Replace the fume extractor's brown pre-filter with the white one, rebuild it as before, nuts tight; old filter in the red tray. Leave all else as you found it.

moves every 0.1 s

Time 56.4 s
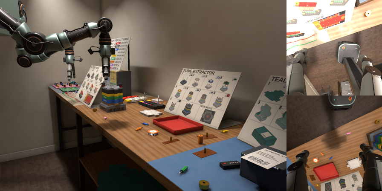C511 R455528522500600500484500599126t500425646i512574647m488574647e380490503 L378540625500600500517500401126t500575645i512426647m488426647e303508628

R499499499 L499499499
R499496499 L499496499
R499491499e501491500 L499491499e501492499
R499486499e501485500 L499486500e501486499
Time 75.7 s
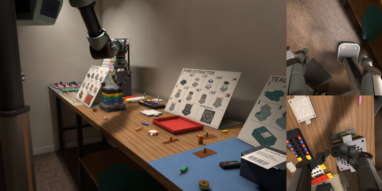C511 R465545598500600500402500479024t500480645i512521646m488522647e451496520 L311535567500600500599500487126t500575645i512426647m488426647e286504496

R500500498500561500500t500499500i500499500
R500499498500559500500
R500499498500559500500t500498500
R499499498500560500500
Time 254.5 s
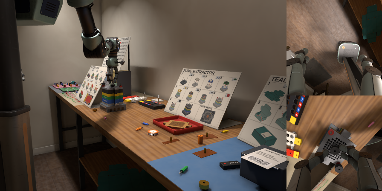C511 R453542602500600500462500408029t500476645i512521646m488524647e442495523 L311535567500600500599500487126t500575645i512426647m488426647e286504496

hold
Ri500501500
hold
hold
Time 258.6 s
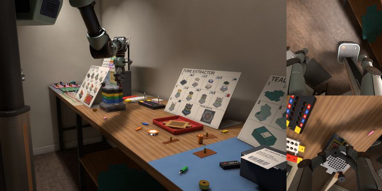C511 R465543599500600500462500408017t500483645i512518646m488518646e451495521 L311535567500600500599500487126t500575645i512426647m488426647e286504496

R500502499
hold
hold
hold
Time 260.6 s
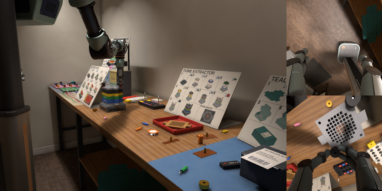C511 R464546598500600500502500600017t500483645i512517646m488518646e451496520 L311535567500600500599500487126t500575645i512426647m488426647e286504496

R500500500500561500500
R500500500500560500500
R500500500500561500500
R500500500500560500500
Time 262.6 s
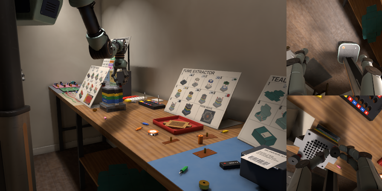C511 R464546599500600500592499460025t500479645i512520646m488521646e450496521 L311535567500600500599500487126t500575645i512426647m488426647e286504496

R500499498500440501500t500499500
R501499498500441501500
R501499498500440500500m500501500
R501499498500441500500
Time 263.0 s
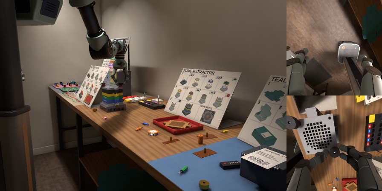C511 R464546598500600500584500554026t500478645i512521646m488521646e451496520 L311535567500600500599500487126t500575645i512426647m488426647e286504496

R500499498500440500500
R501499498500441500500
R501499498500441501500
R502499499500441501500
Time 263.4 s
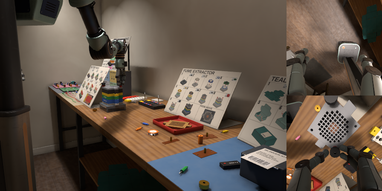C511 R464546598500600500515500599026t500478645i512521646m488522646e451496520 L311535567500600500599500487126t500575645i512426647m488426647e286504496

R501499499500441500500
R501499499500441500500
R501499499500440500500
R501499500500440500500
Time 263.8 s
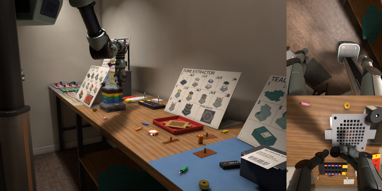C511 R465546598500600500435500576026t500478645i512521646m488522646e451496520 L311535567500600500599500487126t500575645i512426647m488426647e286504496

R501499500500441500500
R500499500500440500500
R500499500500441500500
R500499500500440500500
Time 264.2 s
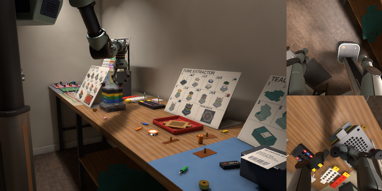C511 R465546599500600500400500502026t500478645i512521646m488522646e451496520 L311535567500600500599500487126t500575645i512426647m488426647e286504496

R500499500500441500500
R500499500500440500500
R499499500500440500500t500504500i500496500m500496500
R499499499500440500500
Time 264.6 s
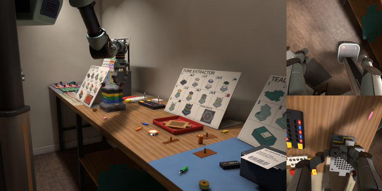C511 R465546599500600500434500425023t500479645i512520646m488520646e451495521 L311535567500600500599500487126t500575645i512426647m488426647e286504496

R499499499500461500500t500504500i500496500m500496500
R500499499500507500500t500504500i500499500m500499500
R501499499500543500500t500504499i500497499m500498499
R501499498500558500500t500508497i500494498m500494498
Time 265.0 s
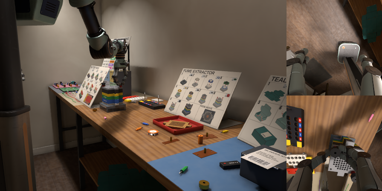C511 R465546599500600500422500438019t500482645i512518646m488519646e451495521 L311535567500600500599500487126t500575645i512426647m488426647e286504496

R501499498500561500500t500512495i500490497m500490497
R500499498501559500500t500508497i500493498m500493498
R500499498501559500500
R500499498500560500500
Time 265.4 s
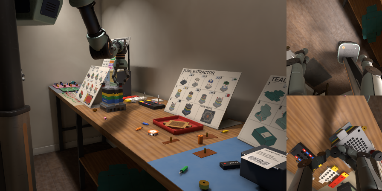C511 R465546598500600500402500519017t500483645i512517646m488517646e451496520 L311535567500600500599500487126t500575645i512426647m488426647e286504496

R500499498500559500500
R500499499500559500500
R500499499500560500500
R500499499500560500500t500508497i500493498
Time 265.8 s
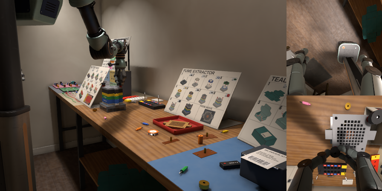C511 R465546598500600500449500586017t500483645i512517646m488517646e451496520 L311535567500600500599500487126t500575645i512426647m488426647e286504496

R499499499501559500500t500511496i500492498m500492498
R499499499501560500500i500491497
R499499499500560500500t500512495
R500499499500559500500
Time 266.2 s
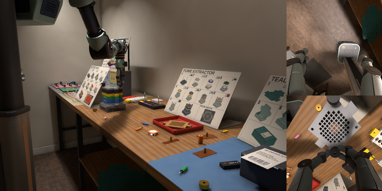C511 R464546598500600500532500595016t500483645i512516646m488516646e451496520 L311535567500600500599500487126t500575645i512426647m488426647e286504496

R500499500500560500500
R500499500500560500500
R500499500500560500500
R500499500500559500500
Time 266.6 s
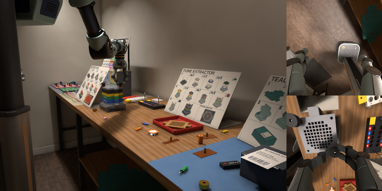C511 R464546598500600500588500548016t500483645i512516646m488516646e451496520 L311535567500600500599500487126t500575645i512426647m488426647e286504496

R500499500500560500500
R500499500500560500500
R500499500500559500500
R501499500500560500500
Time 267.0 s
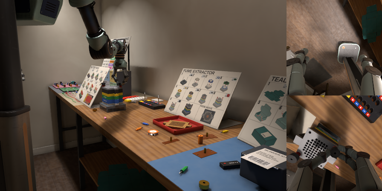C511 R464546599500600500589500455016t500483645i512516646m488517646e450496521 L311535567500600500599500487126t500575645i512426647m488426647e286504496

R501499500500560500500
R501499500500560499500t500508497i500495498m500495498
R501499499500559499500t500502500i500499500m500499500
R501499499501555500500t500499500i500501500m500501500
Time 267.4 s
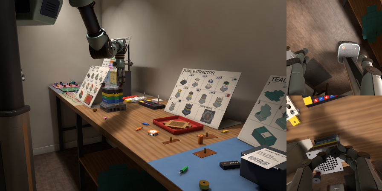C511 R464546599500600500525500403018t500483645i512517646m488518647e450495521 L311535567500600500599500487126t500575645i512426647m488426647e286504496

R501500499501533500500t500497500i500502500m500502500
R501500499500513500500t500497500i500503500m500503500
hold
Rt500499500
Rt500499500
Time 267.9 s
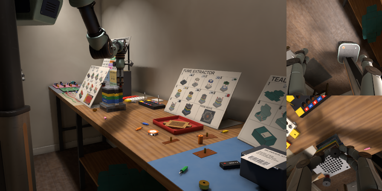C511 R464546599500600500505500400023t500480645i512520646m488520647e451495521 L311535567500600500599500487126t500575645i512426647m488426647e286504496

Rt500499500i500501500
R499498498500489500500t500498500m500501500
R499498498500467500500
R499498499500449500500
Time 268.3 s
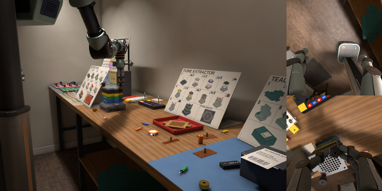C511 R464546599500600500525500403026t500478645i512521646m488521647e451495521 L311535567500600500599500487126t500575645i512426647m488426647e286504496

R499499499500441500500
R499499498500440500500
R500499497500440500500
R500499498500441500500
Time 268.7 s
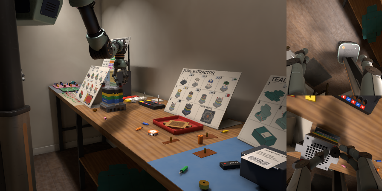C511 R464546599500600500589500455026t500478645i512521646m488522647e450496520 L311535567500600500599500487126t500575645i512426647m488426647e286504496

R500499498500440500500
R500499498500440500500
R500499498500441500500
R501499498500441500500
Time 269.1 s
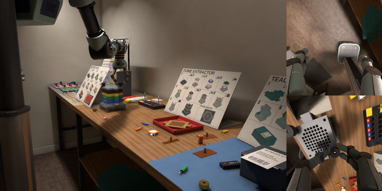C511 R464546598500600500592500538026t500478645i512521646m488522647e450496520 L311535567500600500599500487126t500575645i512426647m488426647e286504496

R501499498500441500500
R501499498500440500500
R501499498499439500500
R501499498499440500500
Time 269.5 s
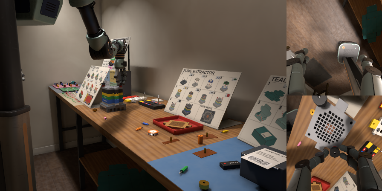C511 R464546598500600500531500595026t500478645i512521646m488522647e451496520 L311535567500600500599500487126t500575645i512426647m488426647e286504496

R501499499500441500500
R502499499500441501500
R502499499500440500500
R501499500500441500500
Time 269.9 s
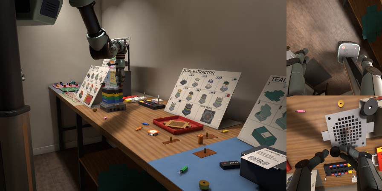C511 R465546598500600500450500587026t500478645i512521646m488522647e451496520 L311535567500600500599500487126t500575645i512426647m488426647e286504496

R500499500500439500500
R500499500500440500500
R500499500500441500500
R500499500500441500500
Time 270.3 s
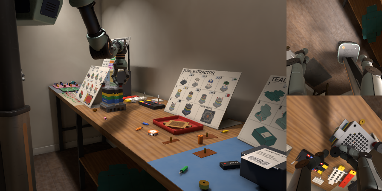C511 R465546598500600500402500519026t500478645i512521646m488522647e451496520 L311535567500600500599500487126t500575645i512426647m488426647e286504496

R500498500500440500500
R500499500500440500500
R500499500500439500500t500505500i500495500m500495500
R499499499500440500500
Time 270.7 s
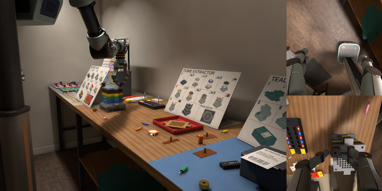C511 R465546599500600500422500438025t500478645i512520646m488521647e451495521 L311535567500600500599500487126t500575645i512426647m488426647e286504496

R499499499500451500500m500495500
R500499499500493500500t500505500i500501500m500498500
R501499499500535500500t500503499i500498499m500498499
R501500498500556500500t500507497i500494498m500494498
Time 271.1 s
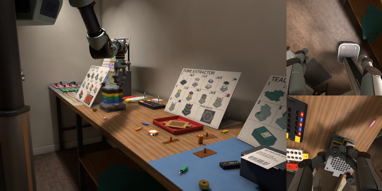C511 R465546599500600500433500426019t500482646i512519647m488518647e451495521 L311535567500600500599500487126t500575645i512426647m488426647e286504496

R501500498500559500500t500508496i500491497m500492497
R501499498500559500500
R501499498500560500500
R500499498501560500500
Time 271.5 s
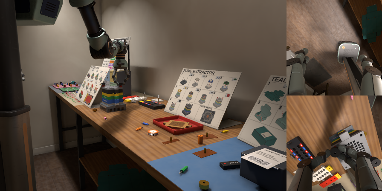C511 R465546599500600499400500501017t500483645i512517646m488517646e451495521 L311535567500600500599500487126t500575645i512426647m488426647e286504496

R500499498501560500500
R500499498500560500500
R500499498500559500500i500493498
R500499498500560500500
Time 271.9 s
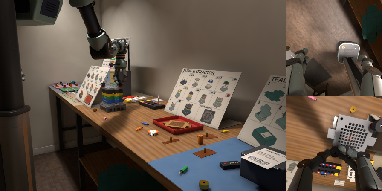C511 R465546598500600500436500577017t500483645i512517646m488516646e451496520 L311535567500600500599500487126t500575645i512426647m488426647e286504496

R499499498500559500500
R499499499500560500500
R499499499500559500500
R499499499500560500500
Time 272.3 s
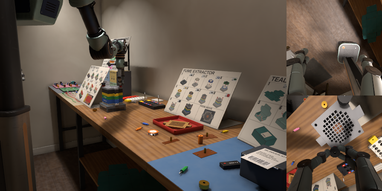C511 R464546598500600500514500599017t500483645i512517646m488516646e451496520 L311535567500600500599500487126t500575645i512426647m488426647e286504496

R499499499500561500500
R499499500500560500500
R499499500500559500500
R500499500500560500500t500509497
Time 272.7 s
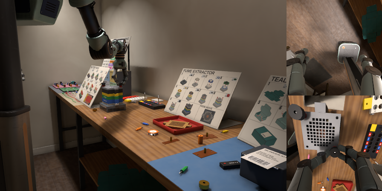C511 R464546598500600500584500554017t500482645i512517646m488516646e451496520 L311535567500600500599500487126t500575645i512426647m488426647e286504496

R500499500500560500500
R500499500500559500500
R500499500500560500500
R500499500500560499500
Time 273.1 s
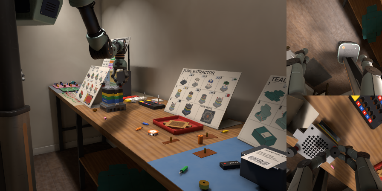C511 R464546598500600500595500470016t500483645i512517646m488516646e451496520 L311535567500600500599500487126t500575645i512426647m488426647e286504496

R501499500500559499500t500510497i500493498m500493498
R501499500501560500500t500507498i500495499m500495499
R501499500501560500500t500502499i500498499m500498499
R501499500500556500500t500499500i500501500m500500499
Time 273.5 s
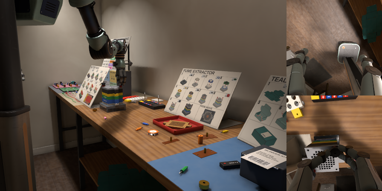C511 R464546599500600500541500409017t500483645i512517646m488517647e451496520 L311535567500600500599500487126t500575645i512426647m488426647e286504496

R501499499500521500500t500498500i500502500m500502500
R500499499500475500500t500497500i500503500m500503500
R499499498500449500500m500502500
R499499498500442500500
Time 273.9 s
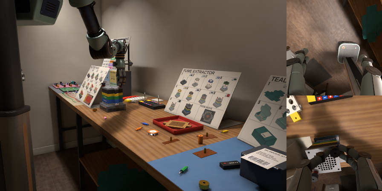C511 R464546599500600500552500414023t500480645i512520646m488520646e451495521 L311535567500600500599500487126t500575645i512426647m488426647e286504496

R500499498500440500500
R500499498500440500500t500499500m500501500
R500499498500440500500
R500499497500441500500t500499500m500501500
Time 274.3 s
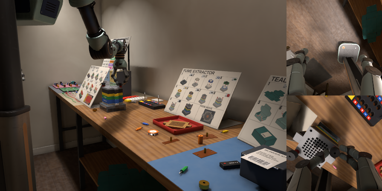C511 R464546599500600500596500473024t500479645i512521646m488520646e450496520 L311535567500600500599500487126t500575645i512426647m488426647e286504496

R500499498500440500500i500501500
R500499498500440500500
R501499498500440500500t500499500
R501499498500440500500
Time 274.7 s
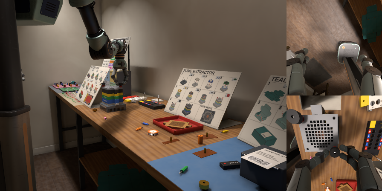C511 R464546598500600500577500564026t500478645i512521647m488521646e450496520 L311535567500600500599500487126t500575645i512426647m488426647e286504496

R501499498500441500500
R501499498500441500500
R501499498500440500500
R501499499500441500500
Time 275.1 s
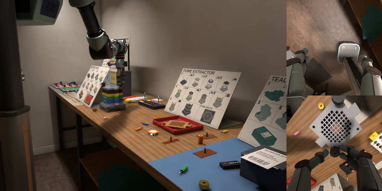C511 R464546598500600500513500599027t500477645i512522647m488521646e451496520 L311535567500600500599500487126t500575645i512426647m488426647e286504496

R501500499500440500500
R502499500500440500500
R501499500500441500500
R501499500500440500500
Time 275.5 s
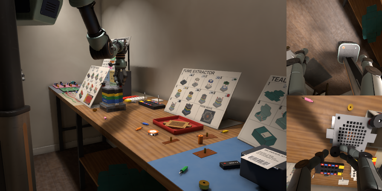C511 R465546598500600500427500568027t500477645i512522647m488521646e451496520 L311535567500600500599500487126t500575645i512426647m488426647e286504496

R500499500500440500500
R500499500500440500500
R500499500500440500500
R500499500500441500500
